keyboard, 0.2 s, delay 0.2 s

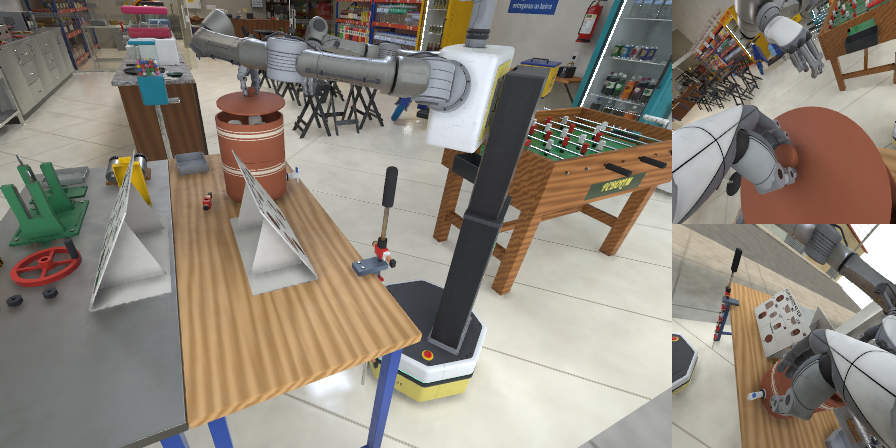R -88 292 1428, 0 100 0, -29 0 -96, 36, tips 14 25 134, 25 77 136, 6 77 136, -11 43 71. L -306 276 1298, 0 100 0, -37 0 -93, 27, tips 15 -30 134, 27 -74 136, 7 -72 135, -12 -46 60. Base. Camera 1481, 2 54 84, 100 -4 0

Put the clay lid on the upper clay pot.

L> a2 f6 s6 k2 x15
